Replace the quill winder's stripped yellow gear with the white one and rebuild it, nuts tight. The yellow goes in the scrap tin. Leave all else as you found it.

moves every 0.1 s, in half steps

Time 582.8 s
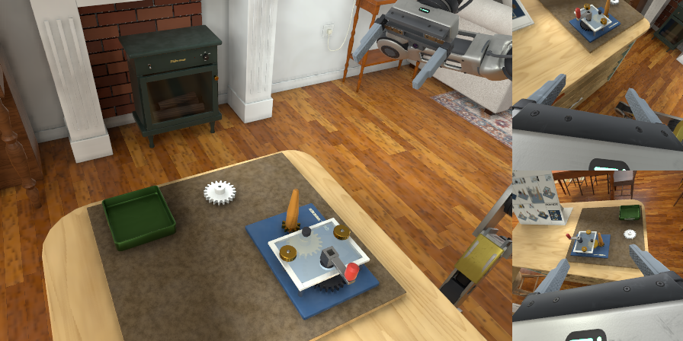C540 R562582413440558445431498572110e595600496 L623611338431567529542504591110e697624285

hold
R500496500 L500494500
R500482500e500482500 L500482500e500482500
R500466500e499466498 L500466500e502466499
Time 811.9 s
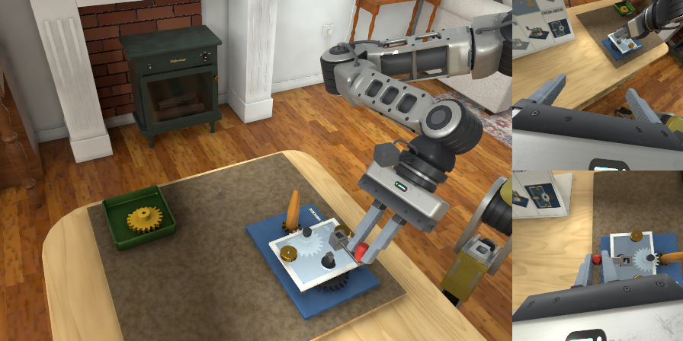C540 R545622345451579462439500579017e550592433 L615591312427567517526504597110e697604272

R513506506
R504506501
hold
R500502500
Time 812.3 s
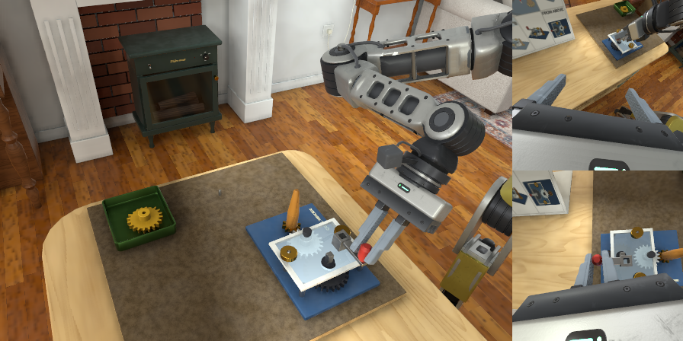C540 R547623346451579463439500579017e550592433 L615591312427567517526504597110e697604272

hold
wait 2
R497500499
R494502496
R492504494
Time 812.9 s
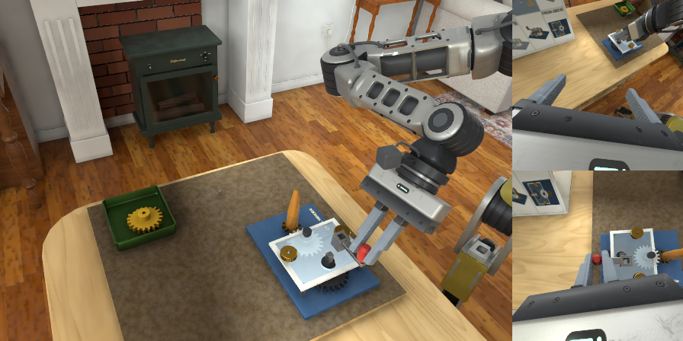C540 R546623346451579463439500579017e550592433 L615591312427567517526504597110e697604272

R490504495
R492504494
R492504494
R492504494
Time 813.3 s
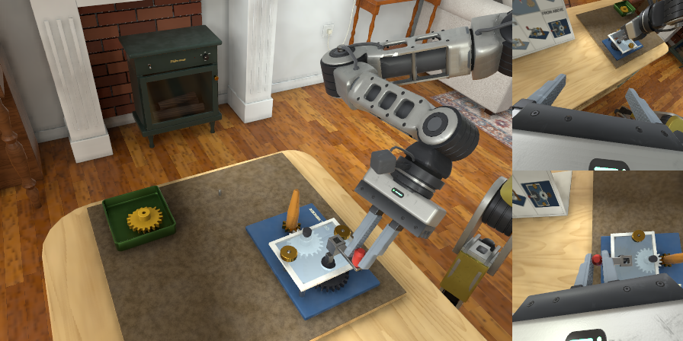C540 R544624344451579463439500579017e550593433 L615591312427567517526504597110e697604272

R491502497
R493504498
R496508499
R499510498
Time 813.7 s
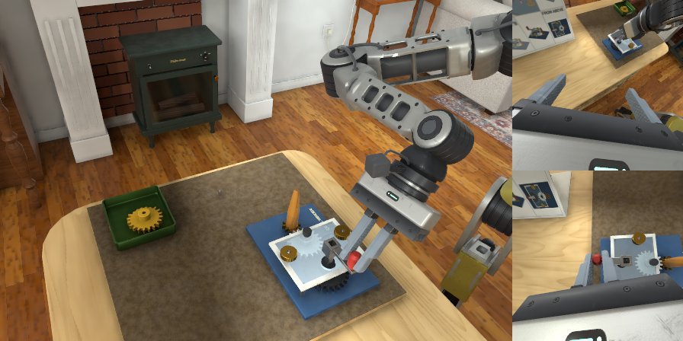C540 R543625344451579463439500579017e550593433 L615591312427567517526504597110e697604272

R502510499
R500510500
R500508500
R500508500
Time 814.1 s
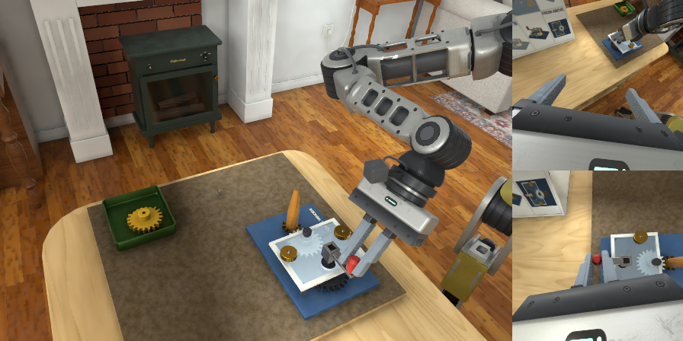C540 R543628344451579463439500579017e551594433 L615591312427567517526504597110e697604272

R500510500
R500510500
R501510502
R500508500
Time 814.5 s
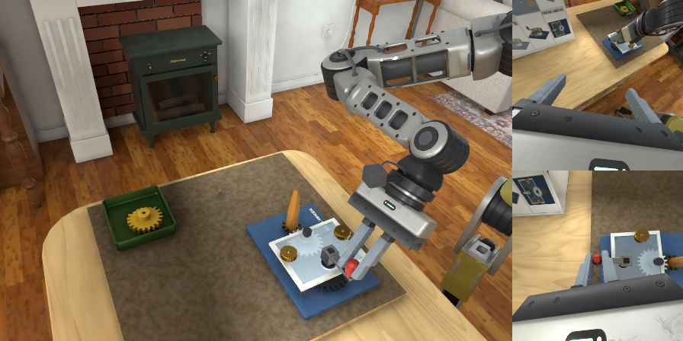C540 R543630344451579463439500579017e551595433 L615591312427567517526504597110e697604272

hold
R500500500
hold
hold
R500500500500500500515
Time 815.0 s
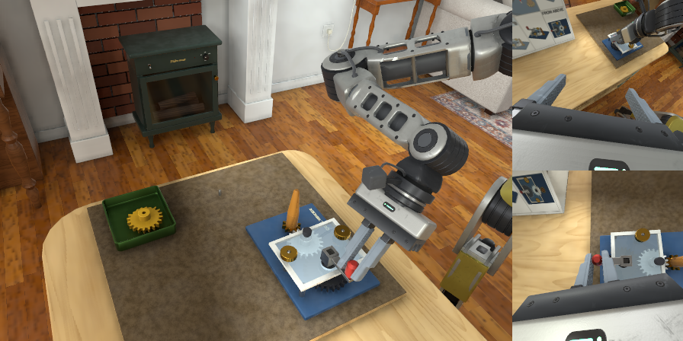C540 R543630344451579463439500579017e551595433 L615591312427567517526504597110e697604272

hold
hold
hold
R500492500
R500480500
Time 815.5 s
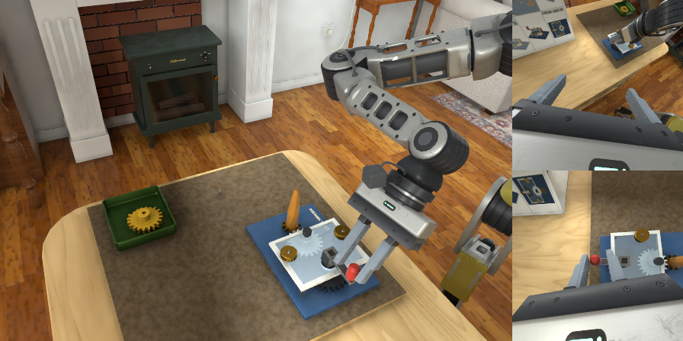C540 R543629344451579463439500579032e551595433 L615591312427567517526504597110e697604272

R500468500
R500460500
R497446505
R496436514
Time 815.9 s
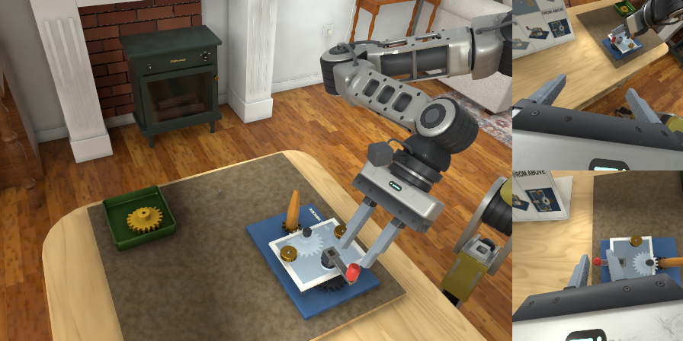C540 R543619344451579462439500579032e550592432 L615591312427567517526504597110e697604272

R489432531500500500540
R481436550500500500540
R473446567500500500540
R472458576500500500538
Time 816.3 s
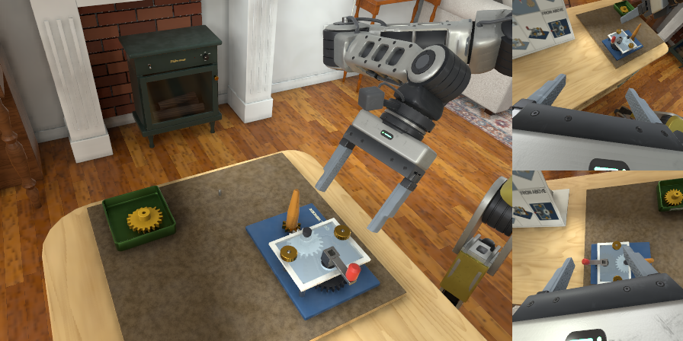C540 R538606356451579462439500579105e550584442 L615591312427567517526504597110e697604272

R473470578
R473478572
R478484555
R485490538
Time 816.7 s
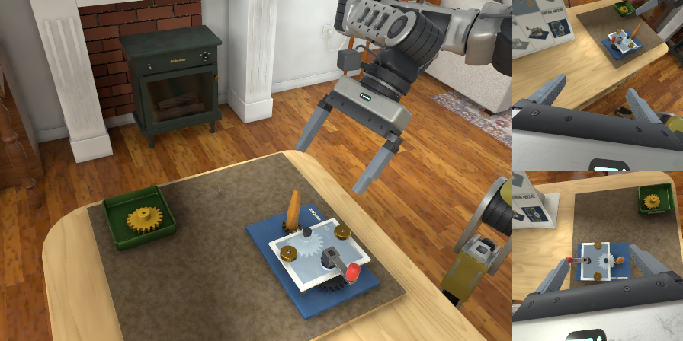C540 R534602370451579462439500579110e558574460 L615591312427567517526504597110e697604272

R492496521
hold
hold
hold
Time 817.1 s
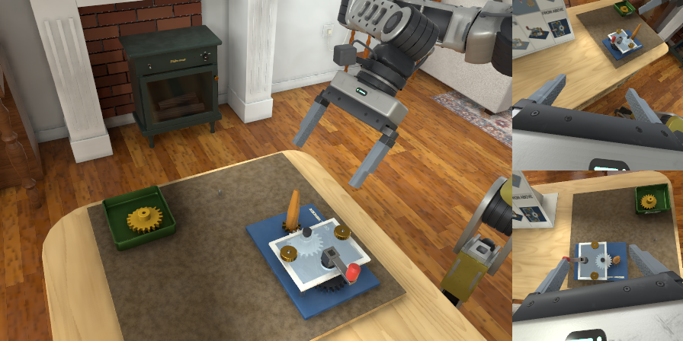C540 R533601372451579462439500579110e560572463 L615591312427567517526504597110e697604272

hold
hold
hold
hold
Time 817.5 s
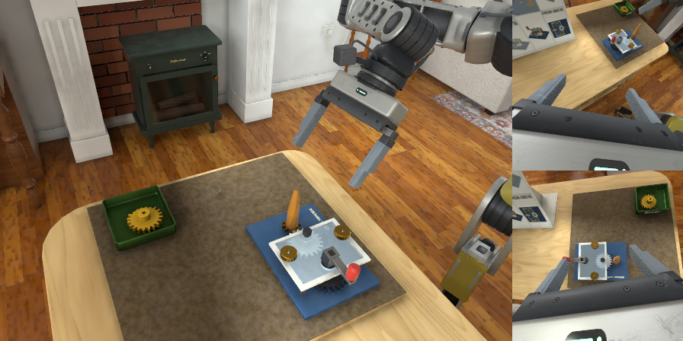C540 R533601372451579463439500579110e560572463 L615591312427567517526504597110e697604272

hold
hold
hold
hold
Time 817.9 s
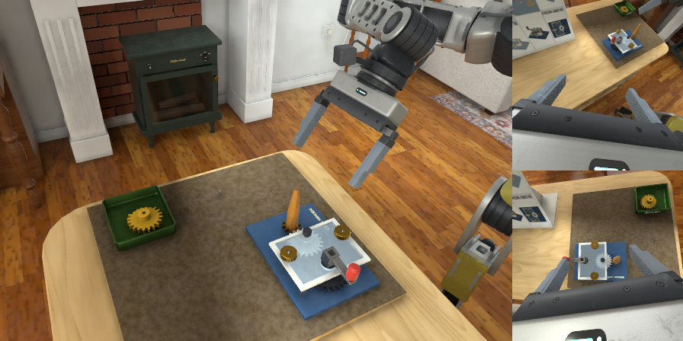C540 R533601372451579463439500579110e560572463 L615591312427567517526504597110e697604272

done
